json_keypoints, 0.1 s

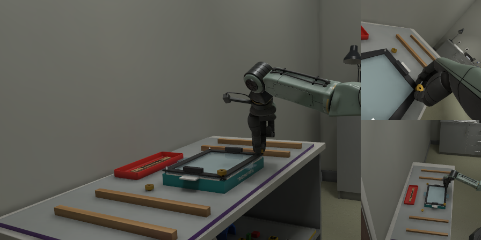R 498 -400 78, 1 0 -100, -6 -100 0, 18, tips 19 38 148, 31 73 150, 8 75 149, -13 49 79. Base. Camera 451 879 370, 22 -96 -15, -97 -22 -6
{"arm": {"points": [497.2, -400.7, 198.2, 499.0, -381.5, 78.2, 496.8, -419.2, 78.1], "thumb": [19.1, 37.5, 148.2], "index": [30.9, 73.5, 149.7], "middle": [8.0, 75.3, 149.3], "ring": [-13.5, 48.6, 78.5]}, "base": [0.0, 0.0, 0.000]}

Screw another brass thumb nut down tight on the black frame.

{"arm": {"points": [499.4, -401.2, 198.9, 502.9, -390.4, 78.9, 495.4, -411.3, 78.9], "thumb": [20.4, 47.3, 145.7], "index": [29.7, 69.1, 148.5], "middle": [8.0, 71.2, 147.5], "ring": [-13.5, 48.5, 74.6]}}
